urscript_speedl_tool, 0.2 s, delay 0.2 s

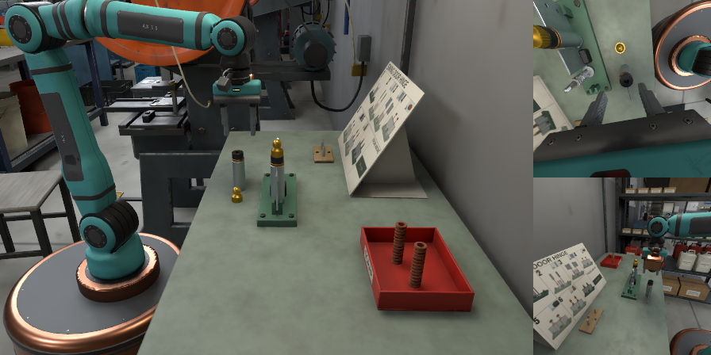R -75 333 1001, 0 100 0, -100 0 5, 55. Camera 498, -1 42 91, 100 2 0

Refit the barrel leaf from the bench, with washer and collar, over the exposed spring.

speedl(in_tool([0.001, 0.001, 0.014, 0.00, 0.00, 0.00]), a=5)
rq_move(127)
